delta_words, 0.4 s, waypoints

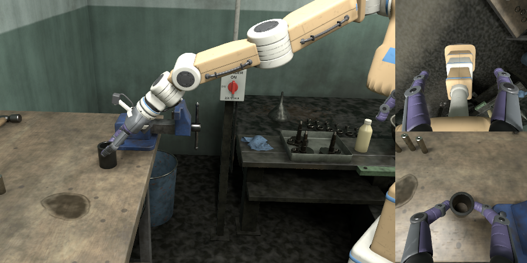R -228 443 818, -69 72 3, 3 0 100, 40, tips 0 -27 146, 0 30 146. L 408 241 547, 0 100 0, -70 0 72, 126, tips 0 75 146, 0 -74 147. Camera 1400, 1 43 90, 100 -3 0

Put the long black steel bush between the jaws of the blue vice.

R left 1 up 27 close 14t500529488i500455478 L left 1 tipaway 0
